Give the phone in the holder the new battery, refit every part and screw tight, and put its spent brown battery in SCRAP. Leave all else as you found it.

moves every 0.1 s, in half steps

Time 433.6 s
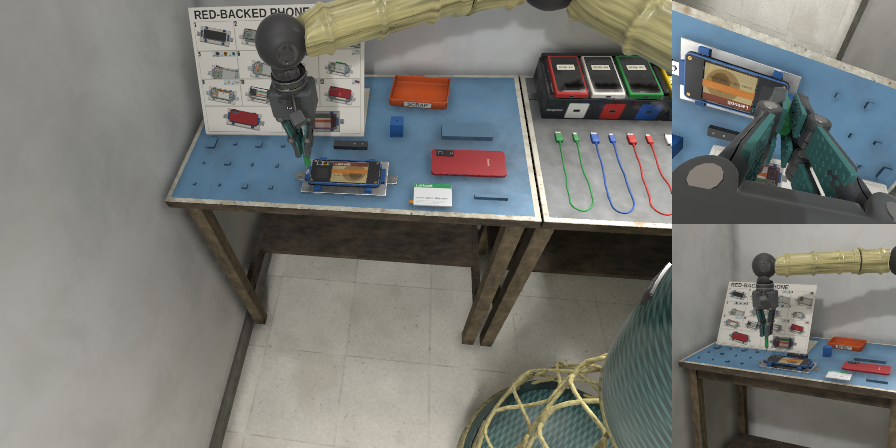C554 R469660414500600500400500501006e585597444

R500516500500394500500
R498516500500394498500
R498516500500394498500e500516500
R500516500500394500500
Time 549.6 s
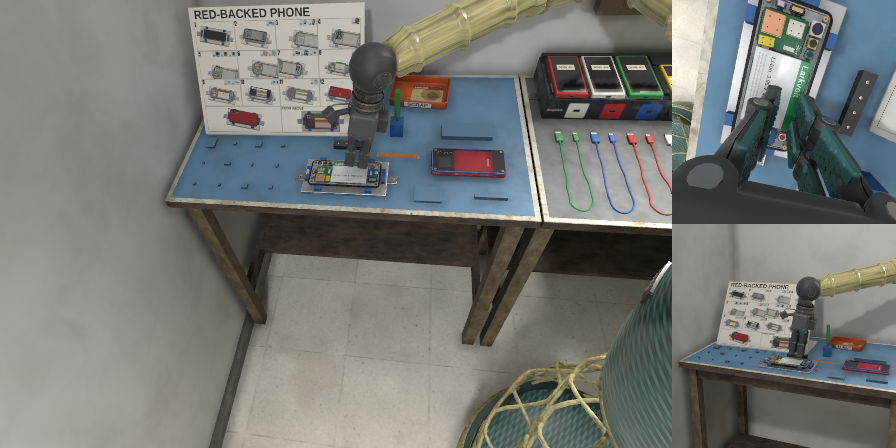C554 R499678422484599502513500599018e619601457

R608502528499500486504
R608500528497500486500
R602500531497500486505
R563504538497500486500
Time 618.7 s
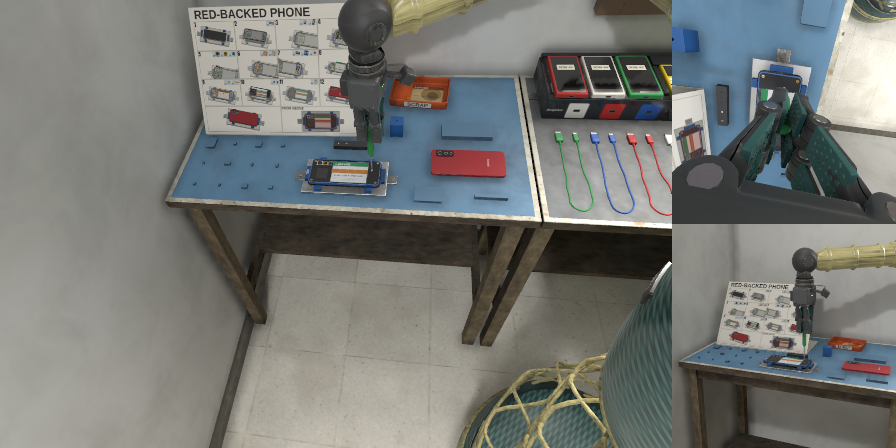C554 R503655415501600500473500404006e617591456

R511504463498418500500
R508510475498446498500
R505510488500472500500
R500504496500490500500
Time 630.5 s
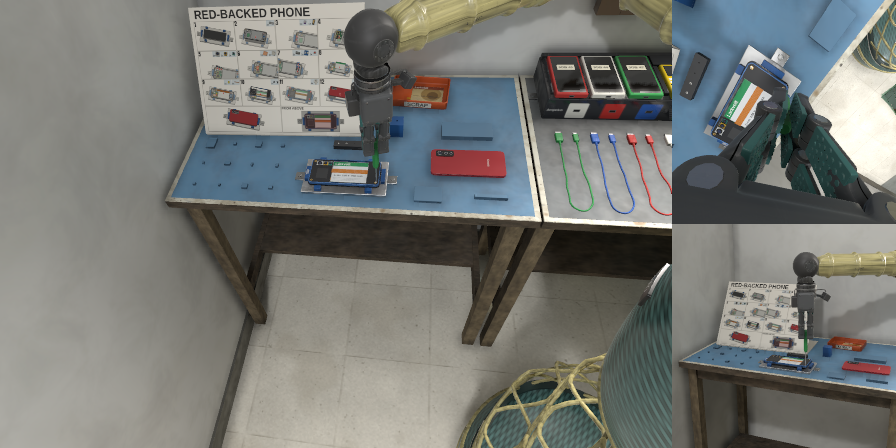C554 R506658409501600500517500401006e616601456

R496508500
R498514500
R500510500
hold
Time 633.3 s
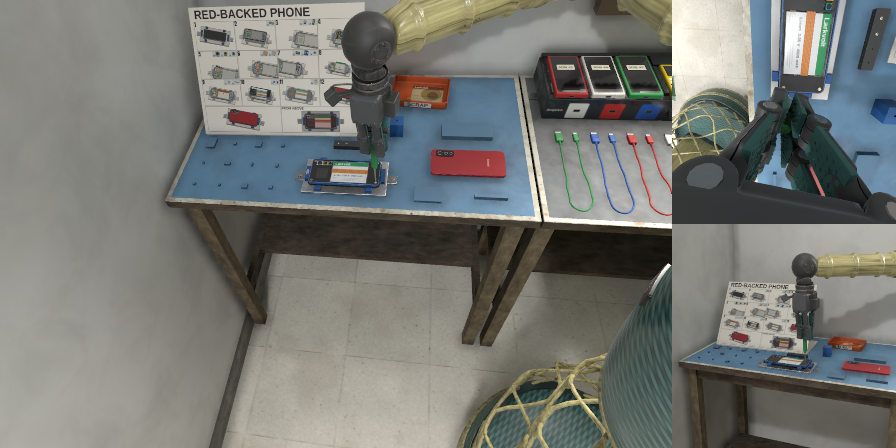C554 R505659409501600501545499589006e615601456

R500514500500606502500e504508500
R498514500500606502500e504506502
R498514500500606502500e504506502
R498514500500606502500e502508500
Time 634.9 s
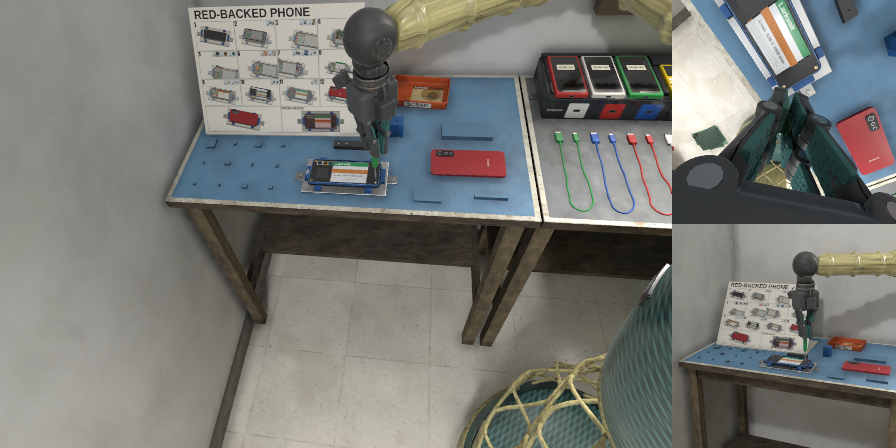C554 R505658409501600500576499565006e616601456

R500498500500396500500
R500500498498396500500e500504500
R500500498498396500500
R500502500500396500500e500502500
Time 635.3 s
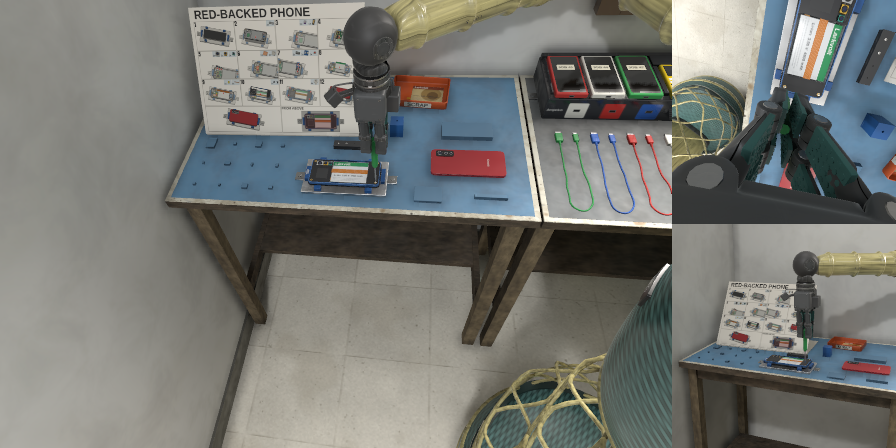C554 R505658409501600499509501600006e616601456

R500500500500396500500
R498498500500396500500e498506500
R498498498500396500500
R500502498500396500500
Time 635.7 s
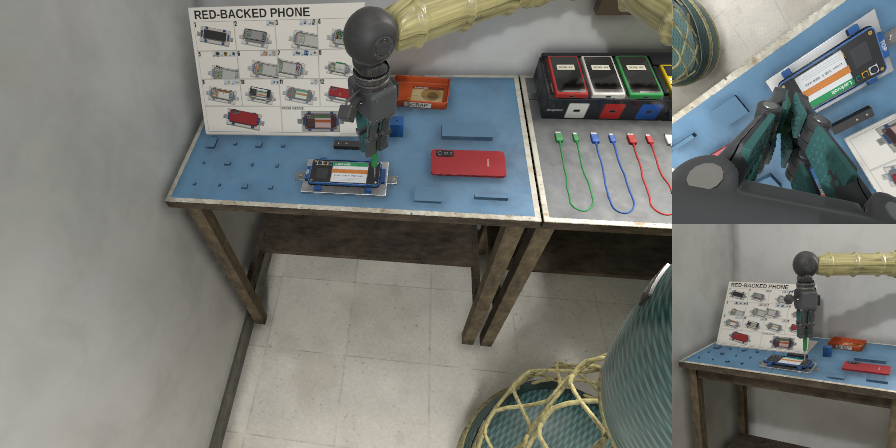C554 R505658409500600500437500578006e616601456

R500500500500396500500e500502500
R500500500500394500500
R500500500500394498500e500506502
R500500498500396498500
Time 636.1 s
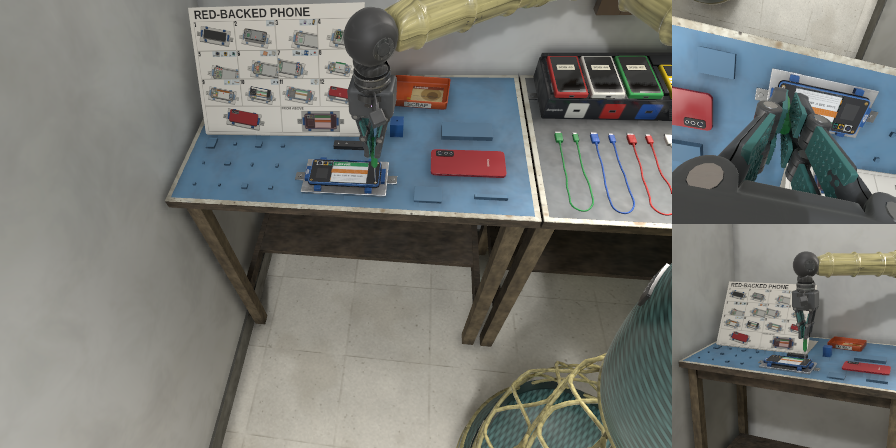C554 R505658409500600500401500511006e616602456

R500500498498396500500
R500500500498396500500e502502502
R500498500500396500500
R500498500500396500500e498502500
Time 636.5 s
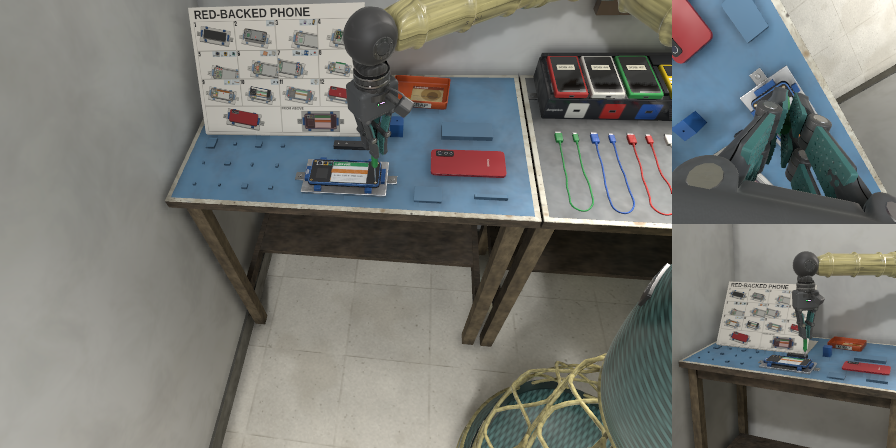C554 R505658409501600499421500439006e616602456

R500494498500396500500
R500492498500396500500e498502500
R500490500500396500500e500502500
R500492500500398500500e500500500
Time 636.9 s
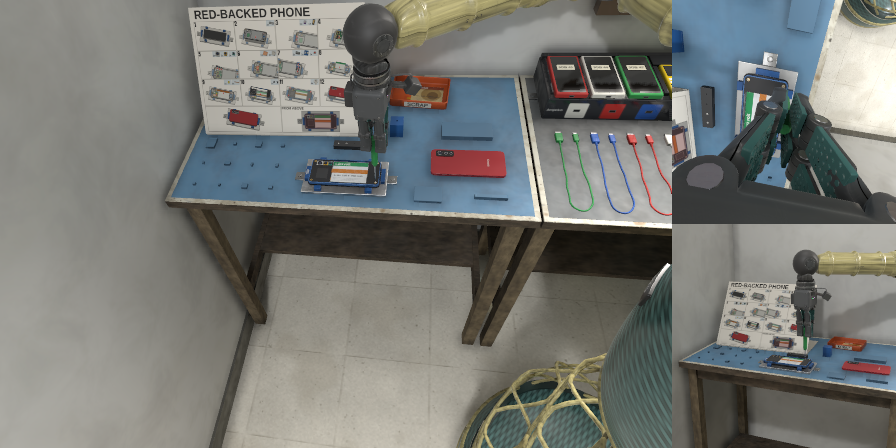C554 R505657409501600499477500403006e616602456

R500494500500430500500
R500496498500470500500
hold
R498500500
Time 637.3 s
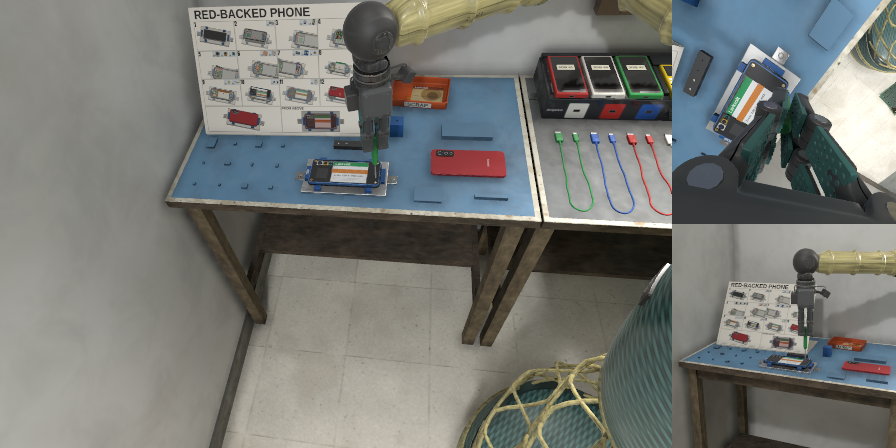C554 R505656409501600499518499402006e616601456

hold
R498510500
R498520498
R498524500
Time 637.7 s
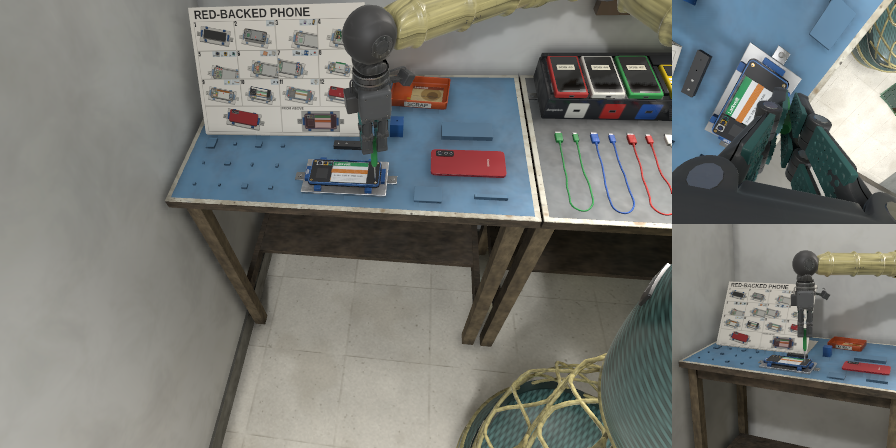C554 R505658409501600499518499402006e616602456

R500522500500502500500
R500514500500534500500
R500516500500576500500e502512500
R500516500500600500500e500510500
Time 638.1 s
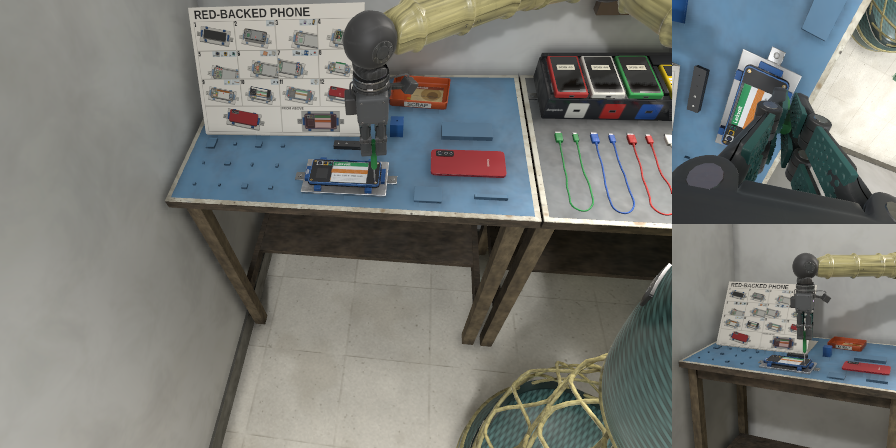C554 R505659409500600500491500400006e616603456

R500516500500604500500e500506500
R500516500500606500500
R500516500498606500500
R500516498498606500500
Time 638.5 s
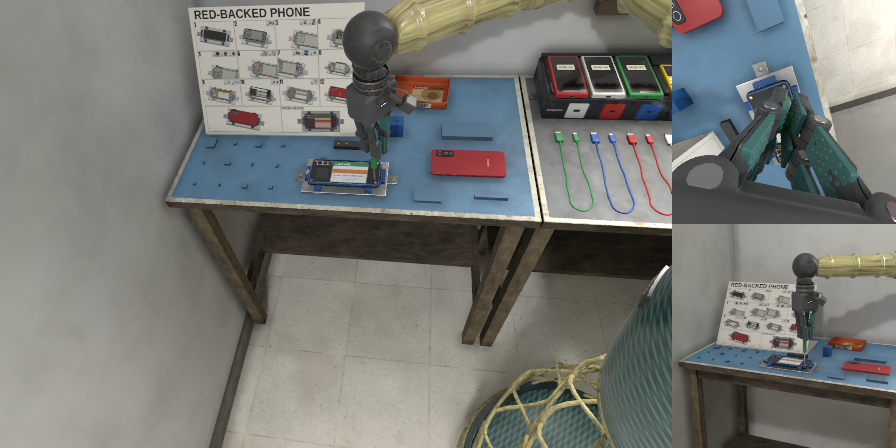C554 R505659409500600500431501428006e616602456

R500516498500606500500
R500516498500606500500
R500516500498606500500
R500516500498606502500
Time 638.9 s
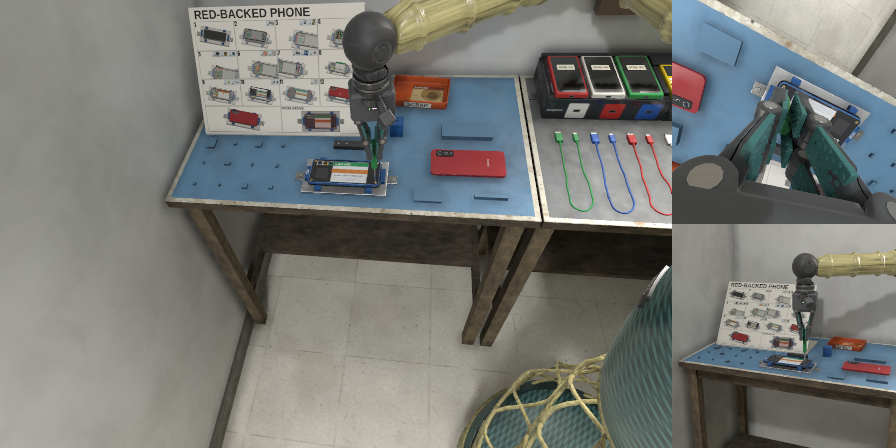C554 R505659409501600501400501497006e616600456

R500516500498606502500
R498516498500604502500
R498516498500606500500
R498514498500606502500
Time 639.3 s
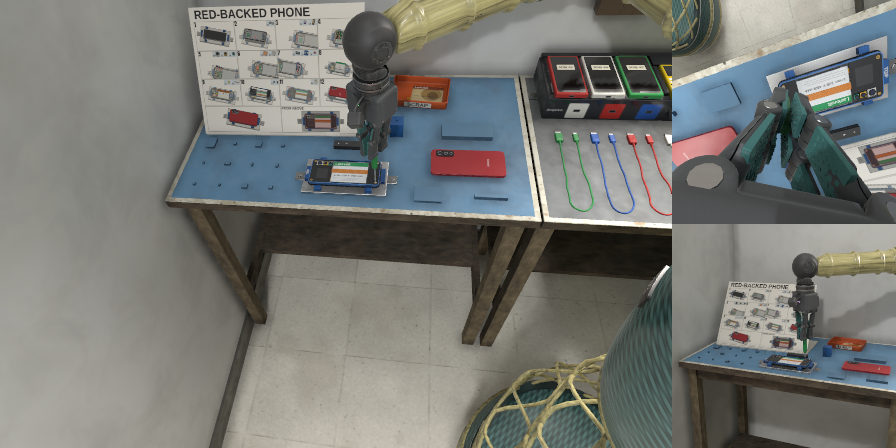C554 R505659409501600501426500567006e615597456

R498514500498606502500
R500514500498606502500
R498514498500606502500
R498514498500606502500
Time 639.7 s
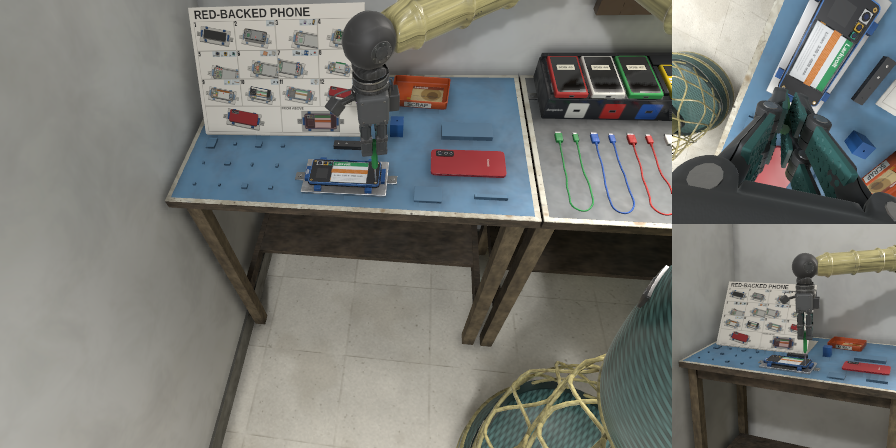C554 R505659409501600500495500600006e615594456

R498514500500606502500
R498514500500606504500
R498514500500604504500
R498514500500604502500
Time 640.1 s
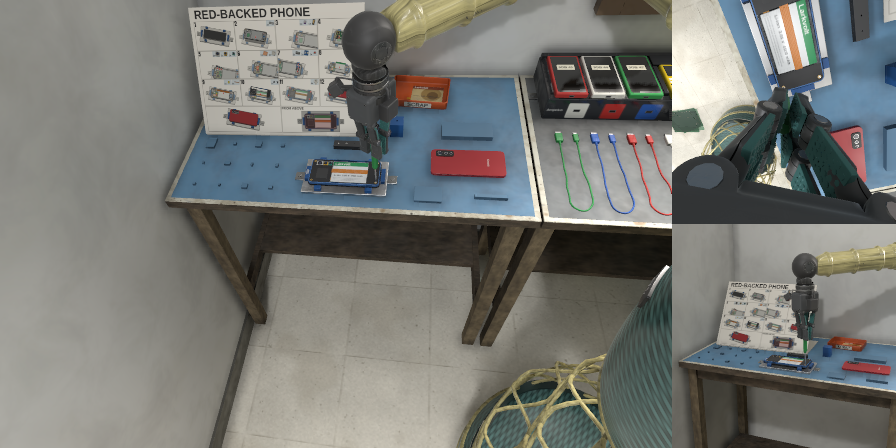C554 R505659409502600500566499575006e615592455

R498514500500606502500
R498514500500606502500
R498514500502606502500
R498514500502606502500e505610509
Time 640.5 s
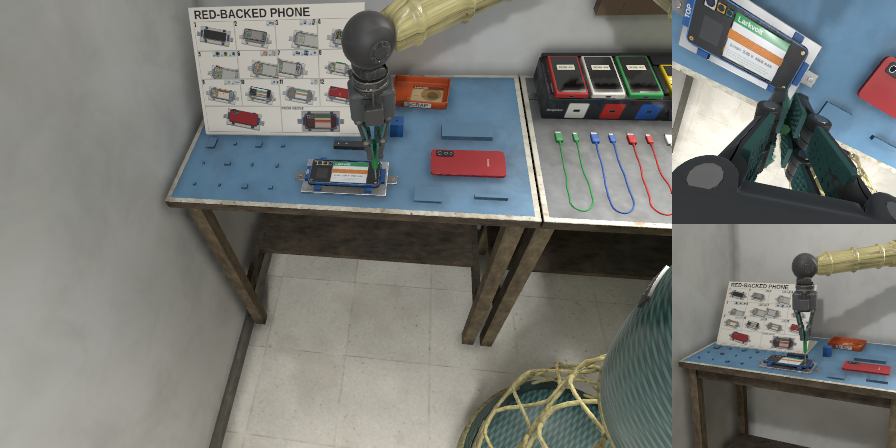C554 R505659409502600500600498508006e615588455

R498512500500592502500
R502500502498566502500
R502492502498514502500
R500490498500452500500
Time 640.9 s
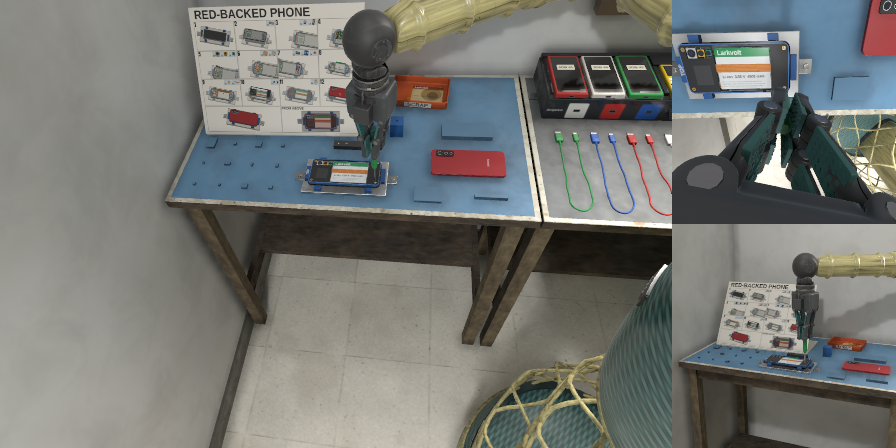C554 R505659410501600499591499459006e616602456

R498492498500414500500
R500498500500400500500
R502500502500396500500
R500500500500396500500
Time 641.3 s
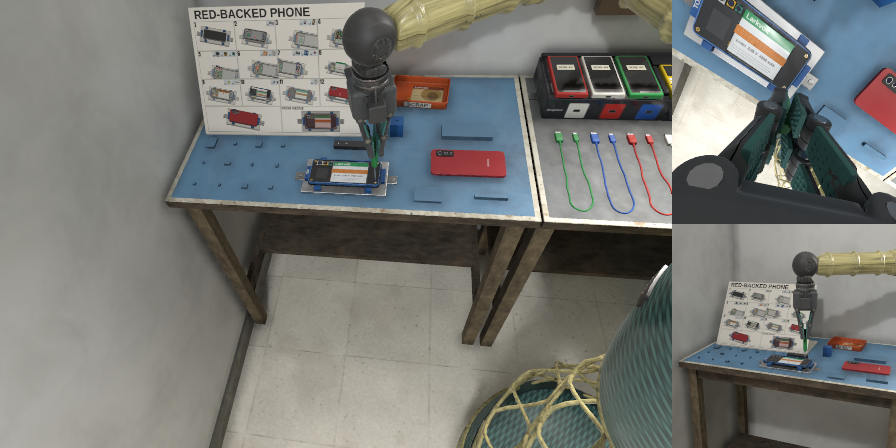C554 R505658410501600500596499528006e616599456

R498500498500396500500
R500500498500396500500
R500500500498396500500
R500500500498396500500
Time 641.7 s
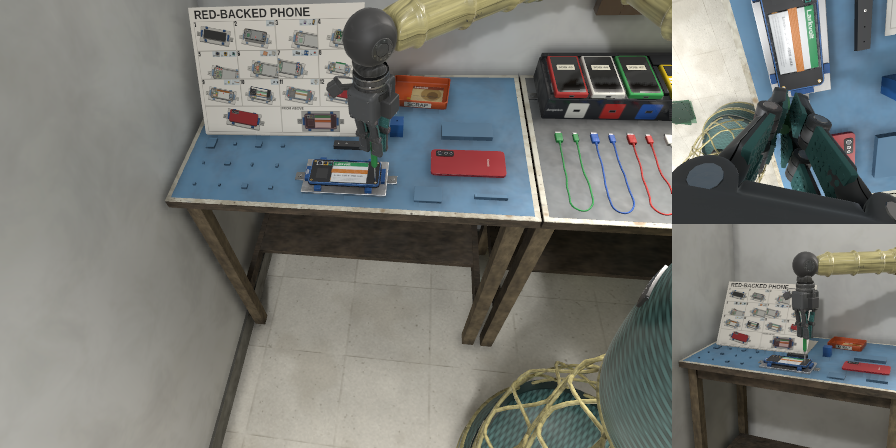C554 R505658409501600500558500582006e616598456

R500500500500396500500
R500498498500396500500
R500498498500396500500
R500500500500396500500
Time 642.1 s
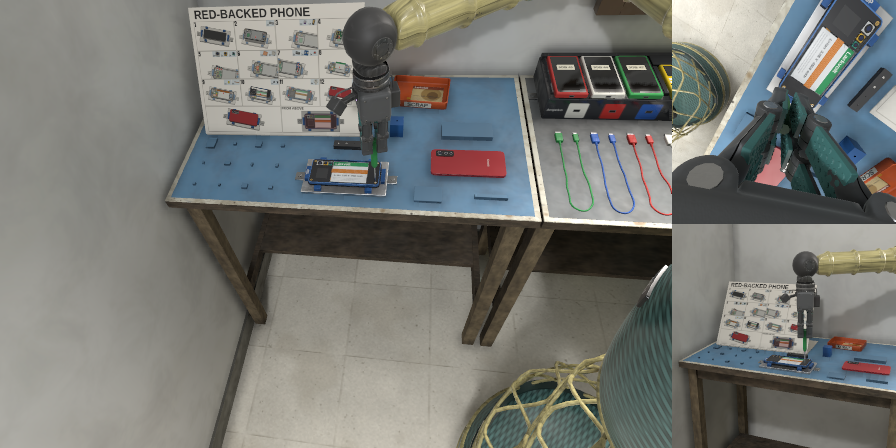C554 R505658409500600500475500597006e616597456

R500500500500396500500
R500500500500396500500
R500500498500396500500
R500500498500396498500
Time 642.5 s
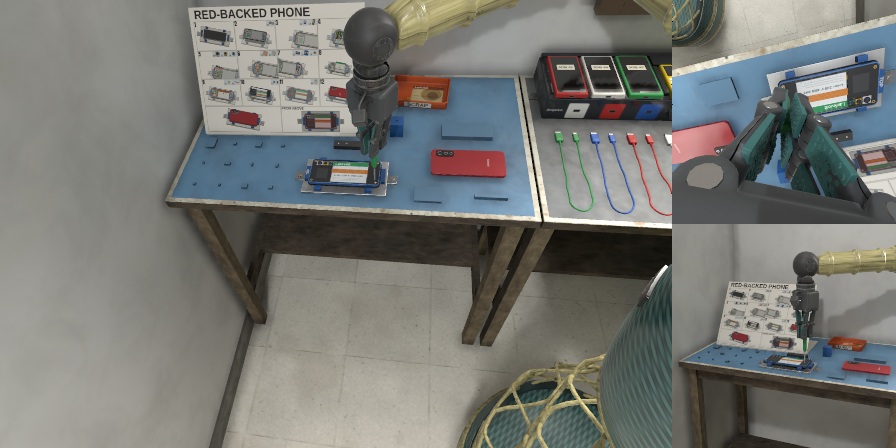C554 R505658409500600500420500560006e616596456

R500500500500396498500
R498500500498396500500
R500498500498396500500
R500498500500396500500
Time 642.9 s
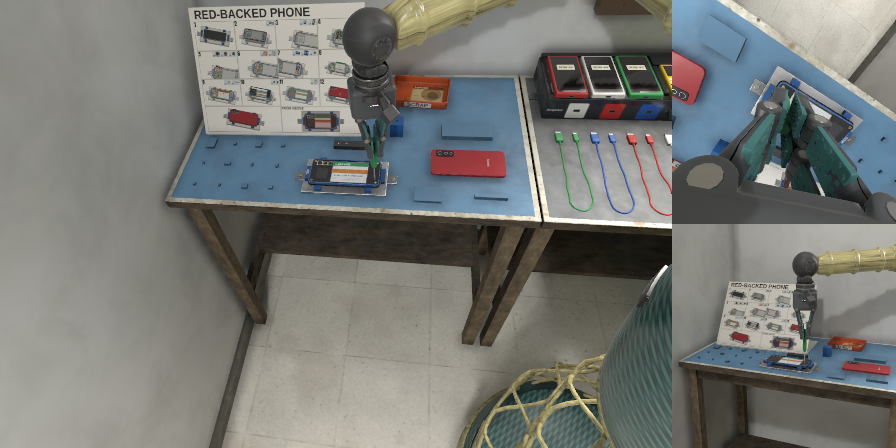C554 R505658409501600499401501487006e616595456

R500500498500396500500
R500498498500396500500
R500494500500396500500
R500492500500396500500
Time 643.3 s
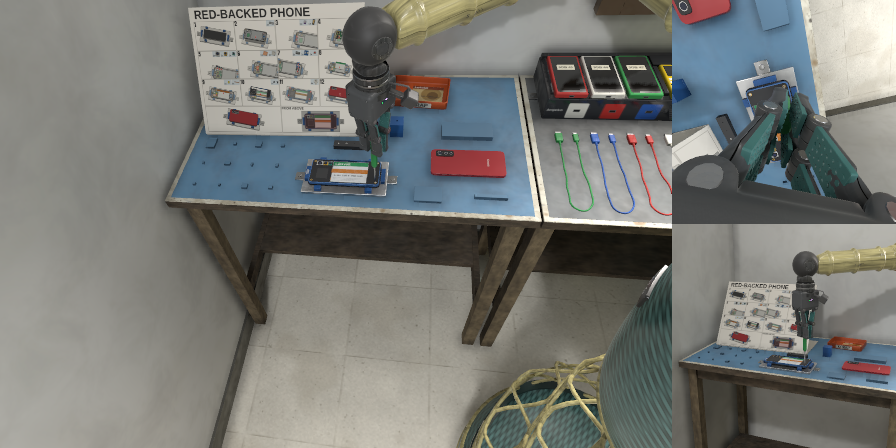C554 R505658409501600500438500422006e616594456

R500492498500394500500e498574504
R498492498500396500500e498576504
R500498502500420498500e498534500
R500496500500462500500
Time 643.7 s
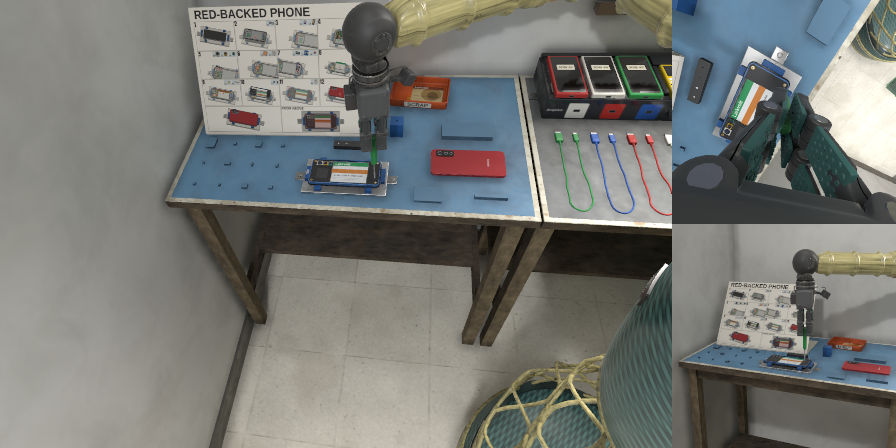C554 R505656410501600499513499401006e616603456

R500498496
hold
hold
hold
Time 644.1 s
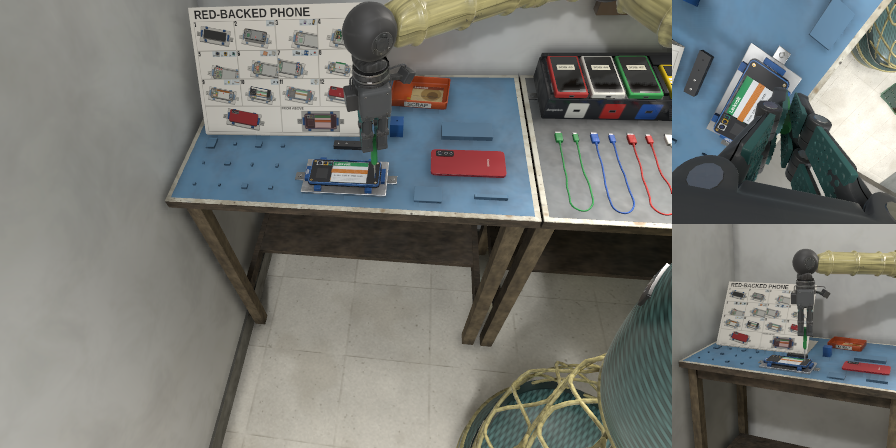C554 R505656409501600499517499402006e616603456

R500508498
R502518498
R502516500
hold
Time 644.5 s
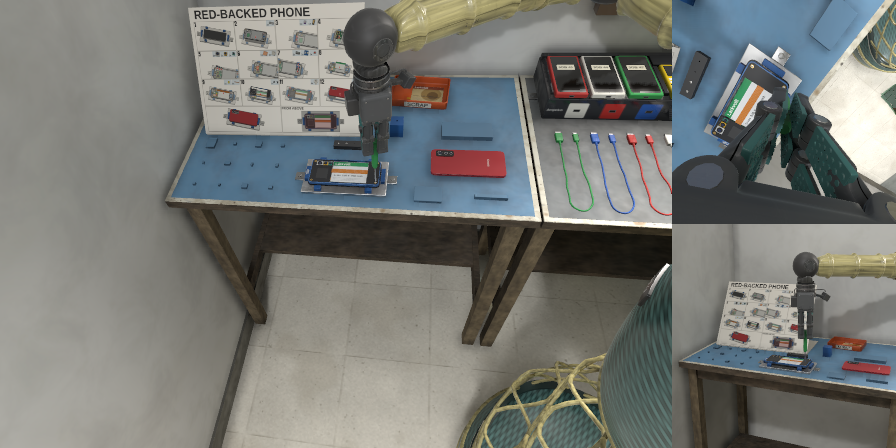C554 R505659409501600499517499401006e616604456

hold
hold
hold
hold
R500502500
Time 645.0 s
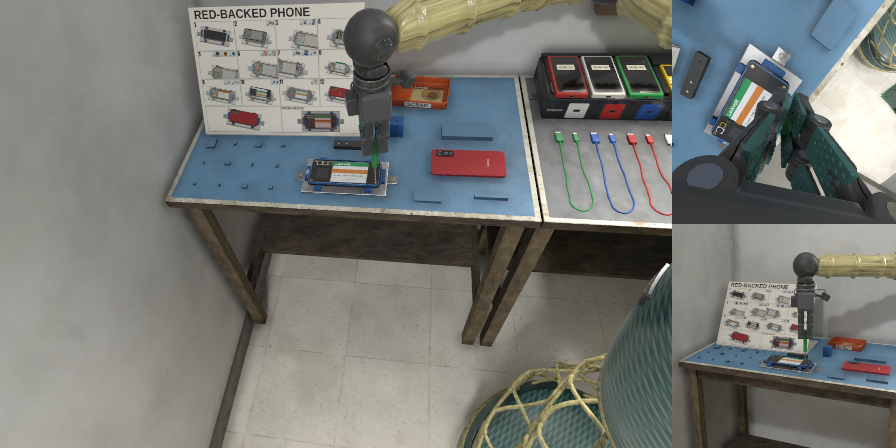C554 R505658409501600499517499401006e616604456

R498508500
R500514500
R500510500
hold
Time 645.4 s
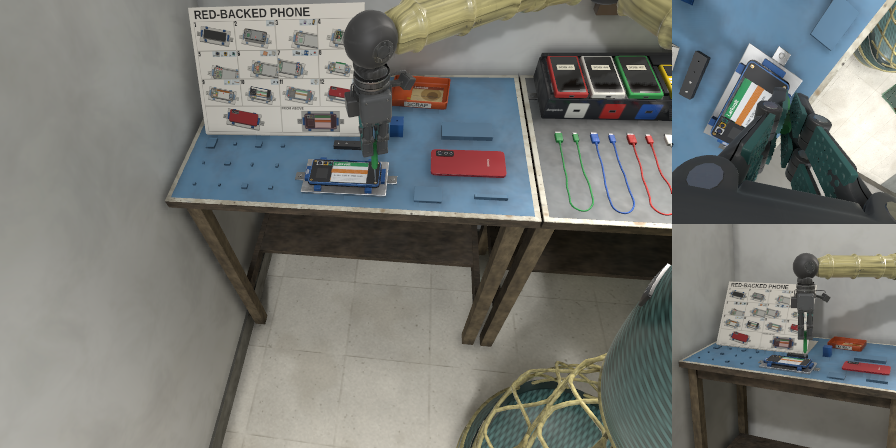C554 R505659409500600500517500401006e616604456

hold
R500512500500542500500e496512498
R500514498500586500500e498512500
R498514498500604500500e500510500
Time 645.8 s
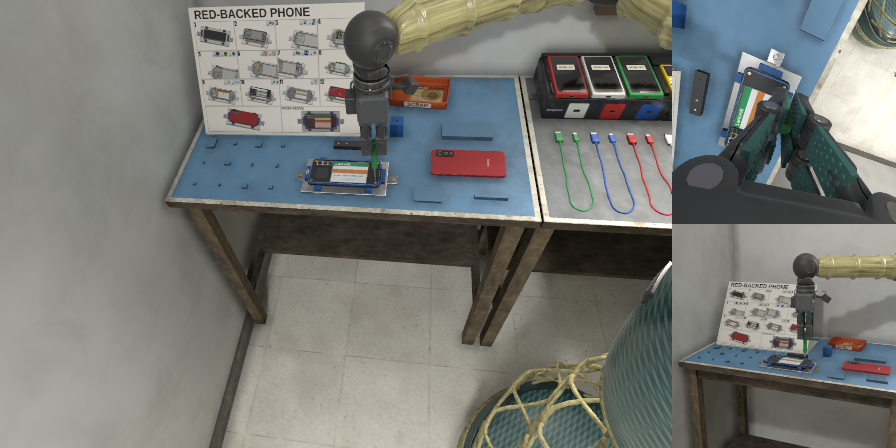C554 R505659409500600500487500401006e616604456

R498514500500604500500e500510500
R498514500498604500500e502510500
R500514500500606500500e502512500
R500514498500606502500
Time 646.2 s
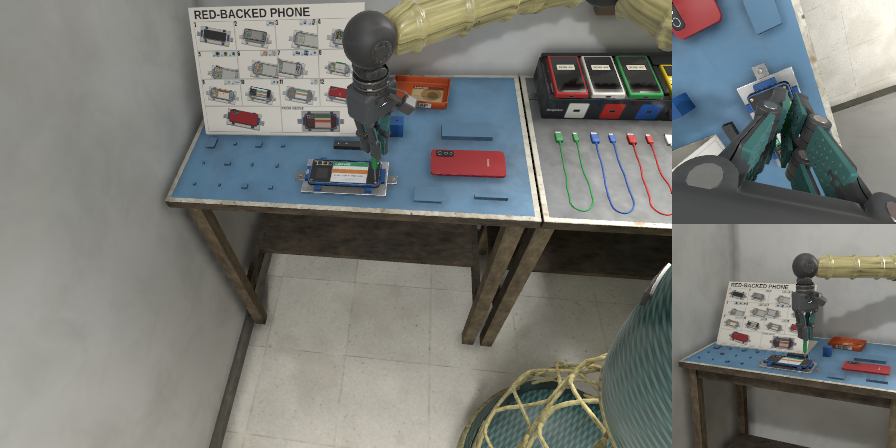C554 R505659409501600500422501438006e616605456

R500514500500606502500
R498514500500606500500e500506500
R498514500500606500500e500510500
R498514500500606502500e502510500
